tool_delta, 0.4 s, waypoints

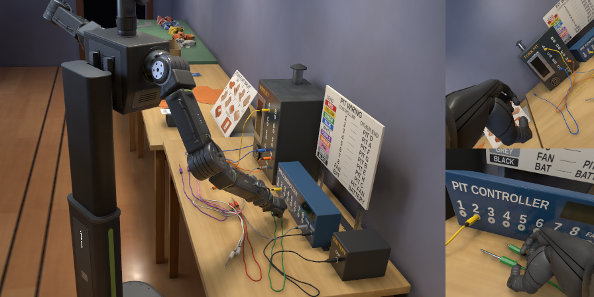R 244 970 1556, -4 86 50, 100 0 8, 13, tips 14 21 91, 14 58 92, 6 37 62, -8 34 56, -18 33 50. L -247 640 2063, 33 94 8, -92 34 -21, 13, tips 14 -22 90, 14 -58 92, 5 -37 62, -8 -34 55, -18 -33 50. Base. Camera 994, 2 42 91, 100 -5 0

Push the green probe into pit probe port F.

R499496526499500501500t500500500i500499500m500500500l500500499 L499500500500500500501t500500500i500500500m500500500r500500500l500500500 B500500500
